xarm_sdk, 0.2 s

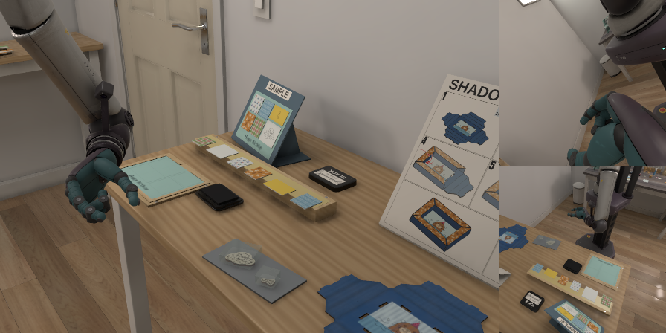R 399 28 145, 45 -86 -24, -89 -45 -7, 26, tips 15 18 124, 15 74 125, 6 43 74, -10 40 66, -21 39 60. Base. Camera 421 -691 533, 22 88 -43, 97 -26 -2
arm.set_servo_cartesian([398.6, 27.7, 144.7, -163.5, -75.3, -79.3])
arm.set_gripper_position(229)
arm.move_thumb(15.2, 18.0, 124.4)
arm.move_index(15.3, 74.3, 125.4)
arm.move_middle(5.9, 43.5, 74.1)
arm.move_ring(-10.2, 40.0, 66.5)
arm.move_little(-21.4, 39.1, 59.6)
base.move(0.0, 0.0, 0.0)

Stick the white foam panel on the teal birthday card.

arm.set_servo_cartesian([402.4, 43.3, 141.6, -134.6, -64.5, -116.4])
arm.set_gripper_position(122)
arm.move_thumb(15.2, 26.9, 124.4)
arm.move_index(15.3, 66.0, 125.3)
arm.move_middle(5.9, 43.4, 74.5)
arm.move_ring(-10.2, 40.1, 66.2)
arm.move_little(-20.8, 39.4, 59.4)
base.move(-0.1, 0.0, 0.0)
